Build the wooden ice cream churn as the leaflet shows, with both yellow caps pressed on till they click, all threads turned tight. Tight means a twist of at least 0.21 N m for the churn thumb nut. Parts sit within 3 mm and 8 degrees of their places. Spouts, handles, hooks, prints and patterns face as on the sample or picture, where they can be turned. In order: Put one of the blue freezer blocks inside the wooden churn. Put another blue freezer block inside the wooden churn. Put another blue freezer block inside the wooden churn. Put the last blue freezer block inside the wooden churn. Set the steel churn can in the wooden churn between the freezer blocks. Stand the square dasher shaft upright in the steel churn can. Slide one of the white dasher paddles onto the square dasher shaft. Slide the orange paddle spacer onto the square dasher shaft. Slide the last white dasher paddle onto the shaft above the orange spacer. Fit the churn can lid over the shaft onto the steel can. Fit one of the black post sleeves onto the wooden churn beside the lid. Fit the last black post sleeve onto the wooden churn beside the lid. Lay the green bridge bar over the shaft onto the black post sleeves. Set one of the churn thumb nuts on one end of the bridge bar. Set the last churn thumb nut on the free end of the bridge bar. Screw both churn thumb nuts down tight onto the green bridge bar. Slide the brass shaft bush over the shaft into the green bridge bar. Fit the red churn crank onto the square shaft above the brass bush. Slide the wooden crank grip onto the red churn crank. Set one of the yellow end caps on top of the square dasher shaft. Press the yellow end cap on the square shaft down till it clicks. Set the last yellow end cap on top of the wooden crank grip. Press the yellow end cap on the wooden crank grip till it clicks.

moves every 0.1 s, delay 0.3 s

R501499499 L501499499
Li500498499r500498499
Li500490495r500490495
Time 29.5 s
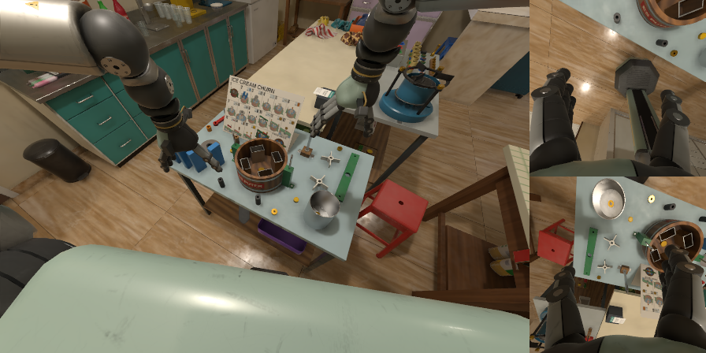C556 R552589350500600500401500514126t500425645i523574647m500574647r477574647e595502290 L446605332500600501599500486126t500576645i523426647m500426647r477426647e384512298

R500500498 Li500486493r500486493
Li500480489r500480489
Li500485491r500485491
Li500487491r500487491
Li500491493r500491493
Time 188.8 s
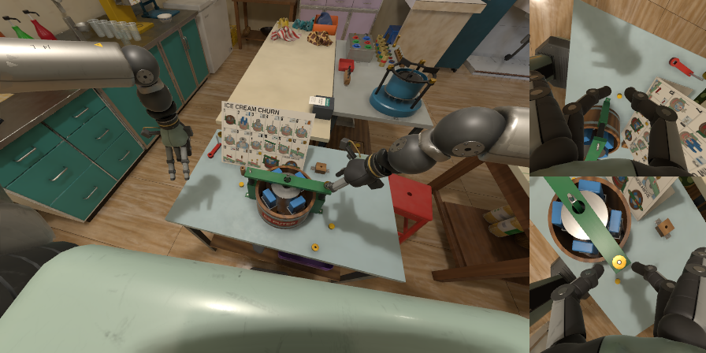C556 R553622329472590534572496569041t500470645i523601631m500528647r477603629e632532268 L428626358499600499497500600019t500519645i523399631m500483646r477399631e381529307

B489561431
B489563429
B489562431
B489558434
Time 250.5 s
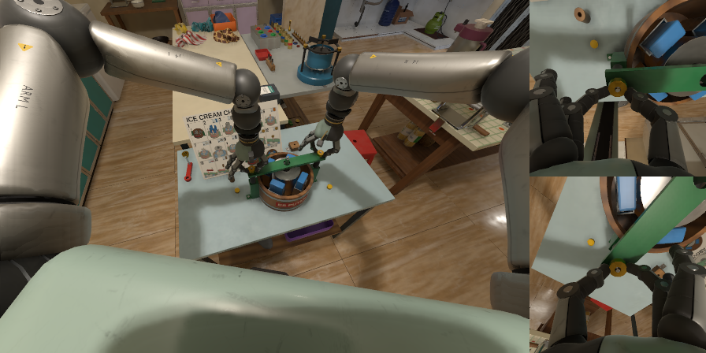C556 R553634369500600500413500549021t500480644i523579645m500519646r477579645e589535310 L486633349500600500599500514019t500518644i523412640m500482646r477420644e423529329

Rt500498500m500502500 L500499499t500502500m500499499
R500497498t500493500i500508496m500506500r500507496 L500497499t500508500i500494496m500494499r500493496
R500495498t500492501i500513492m500507500r500512493 L500495499t500514501i500491494m500489499r500488492
R500491499t500494501i500514492m500505500r500513492 L500491499t500514501i500493495m500488500r500488492
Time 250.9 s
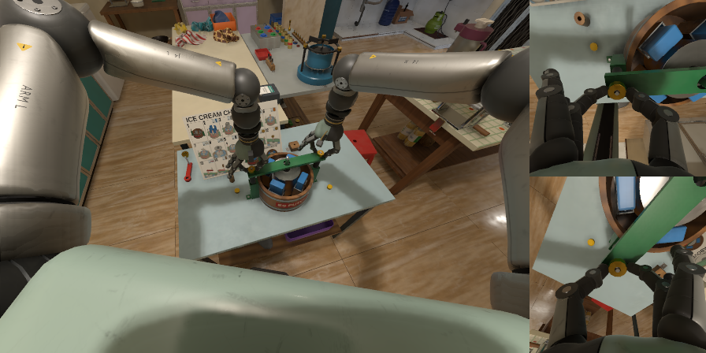C556 R553634369500600500413500550025t500478644i523580644m500521646r477580645e589535309 L486633350500600501599500514024t500520644i523413642m500479647r477418644e423529329

R500487499t500497500i500512492m500502500r500512492 L498487501t500509501i500490492r500488491
R505484497500496500500t500499500i500511492r500511492 L490485510r500490492
R512483494500491500500i500507494r500509493 L479486519m500499500e489491494
R518486492500487500500r500506495 L466492522i500493494r500495496
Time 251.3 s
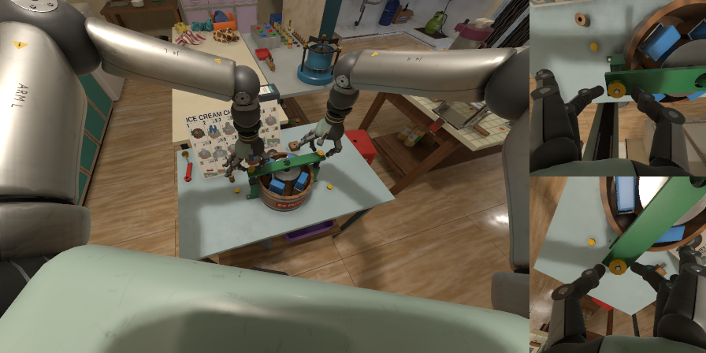C556 R553632369500600500413500550038t500472645i523591638m500527646r477590639e589534309 L486631350500600501599500514043t500531644i523408638m500470646r477408638e423528328

R521491492500484500500i500503497 L457499521t500501500i500496496
R521494492500483500500i500504496e510491492 L452504519i500496496
R520496492500483500500r500501499e509491492 L450506517i500498498
R521497492500483500500i500503498 L449507516
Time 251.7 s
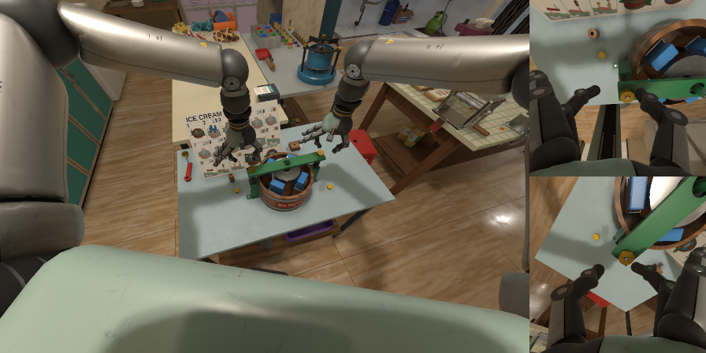C556 R558625367500600500408500539039t500471645i523600632m500528646r477601631e593529306 L477626357500600501599500513051t500535645i523401633m500466646r477399630e417524326

R520498492500483500500 L450507515e473515492
R519498493500483500500i500503497 L450507515
R518498493500483499500i500502498e509501495 L450508515
R518498493500482499500i500501499r500502498e510504495 L450508516
